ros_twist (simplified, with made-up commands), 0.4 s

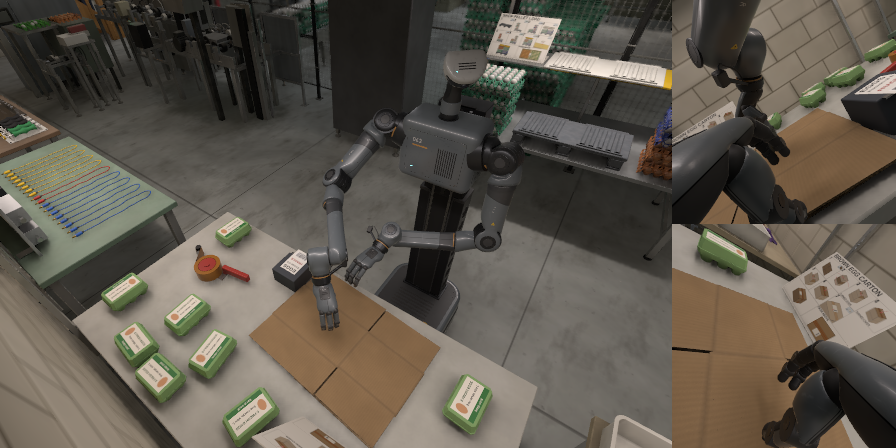R 681 -55 92, 1 0 -100, 67 74 0, 52, tips 17 12 124, 27 81 125, 6 81 125, -16 81 121. L 484 -92 85, 42 -15 -89, -90 6 -43, 57, tips 17 -10 123, 27 -83 125, 6 -84 125, -16 -84 121. Base. Camera 1180 390 1154, -57 -46 -68, -60 80 -4

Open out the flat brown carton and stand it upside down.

right_twist: {linear: {x: 0.014, y: 0.031, z: -0.092}, angular: {x: 0.00, y: 0.00, z: 0.00}}
right_gripper: {position: 0.052}
right_thumb: {thumb_x: 0.000, thumb_y: 0.000, thumb_z: 0.000}
right_index: {index_x: 0.000, index_y: 0.000, index_z: 0.000}
right_middle: {middle_x: 0.000, middle_y: 0.000, middle_z: 0.000}
right_ring: {ring_x: 0.000, ring_y: 0.000, ring_z: 0.000}
left_twist: {linear: {x: 0.033, y: -0.008, z: -0.072}, angular: {x: 0.00, y: 0.00, z: 0.00}}
left_gripper: {position: 0.057}
left_thumb: {thumb_x: 0.000, thumb_y: 0.000, thumb_z: 0.000}
left_index: {index_x: 0.000, index_y: 0.000, index_z: 0.000}
left_middle: {middle_x: 0.000, middle_y: 0.000, middle_z: 0.000}
left_ring: {ring_x: 0.000, ring_y: 0.000, ring_z: 0.000}
cmd_vel: {linear: {x: 0.000, y: 0.000}, angular: {z: 0.000}}
